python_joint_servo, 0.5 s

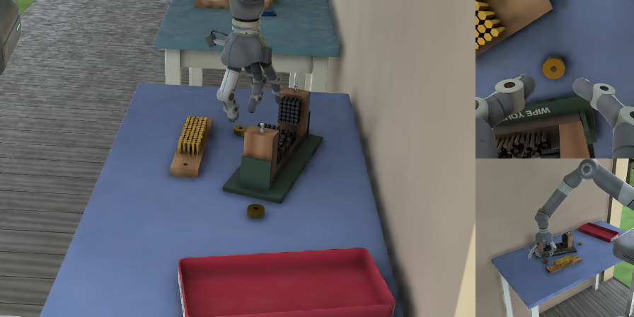R joints -13 54 12 91 -28 43 -24, 614 226 68, 0 0 -100, 68 73 0, 43, tips 0 -35 176, 30 102 173, 0 32 178, -30 102 173. Torso joints 851. Camera 414 -1291 729, 11 88 -46, 99 -11 4
arm.servo_j([-0.235, 0.938, 0.212, 1.582, -0.483, 0.754, -0.421])
arm.gripper.move(0.043)
arm.move_thumb(0.000, -0.035, 0.176)
arm.move_index(0.030, 0.102, 0.173)
arm.move_middle(0.000, 0.032, 0.178)
arm.move_ring(-0.030, 0.102, 0.173)
torso.move(0.851)

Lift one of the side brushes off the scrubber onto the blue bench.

arm.servo_j([-0.303, 0.800, 0.106, 1.600, -0.405, 0.833, -0.105])
arm.gripper.move(0.076)
arm.move_thumb(0.000, -0.051, 0.176)
arm.move_index(0.030, 0.124, 0.158)
arm.move_middle(0.000, 0.049, 0.178)
arm.move_ring(-0.030, 0.124, 0.158)
